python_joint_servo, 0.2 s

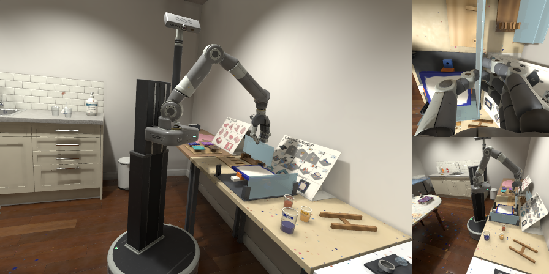R joints -33 26 13 102 -17 53 -24, 464 400 226, 5 12 -99, 55 82 13, 0, tips 0 -12 176, 30 9 178, 0 9 178, -30 10 178. Torso joints 810. Base. Camera 937 -1028 516, -51 83 -20, 84 54 10
arm.servo_j([-0.573, 0.448, 0.223, 1.788, -0.303, 0.931, -0.423])
arm.gripper.move(0.000)
arm.move_thumb(0.000, -0.012, 0.176)
arm.move_index(0.030, 0.009, 0.178)
arm.move_middle(0.000, 0.009, 0.178)
arm.move_ring(-0.030, 0.010, 0.178)
torso.move(0.810)
base.move(0.000, 0.000, 0.000)

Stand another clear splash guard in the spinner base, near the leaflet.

arm.servo_j([-0.487, 0.489, 0.210, 1.719, -0.307, 0.979, -0.538])
arm.move_thumb(0.000, 0.007, 0.166)
arm.move_index(0.030, -0.002, 0.174)
arm.move_middle(0.000, -0.003, 0.173)
arm.move_ring(-0.030, 0.000, 0.174)
